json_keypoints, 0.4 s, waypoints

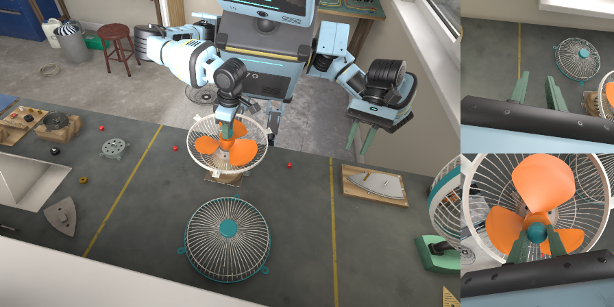R 503 -51 207, 1 0 -100, 100 -8 1, 32. L 563 315 296, 69 -15 -71, -21 -98 0, 30. Base. Camera 1091 66 797, -64 -11 -76, -22 97 4
{"right": {"points": [501.9, -51.5, 327.2, 476.7, -49.1, 207.0, 528.9, -53.4, 207.4]}, "left": {"points": [480.4, 333.4, 380.7, 558.2, 291.0, 296.0, 568.8, 339.6, 296.0]}, "base": [0.0, 0.0, 0.000]}

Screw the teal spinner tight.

{"right": {"points": [502.8, -47.7, 327.1, 491.5, -28.9, 207.1, 515.9, -65.6, 207.2]}, "left": {"points": [480.4, 334.1, 380.4, 558.2, 291.7, 295.7, 568.7, 340.2, 295.7]}, "base": [0.0, 0.1, 0.000]}
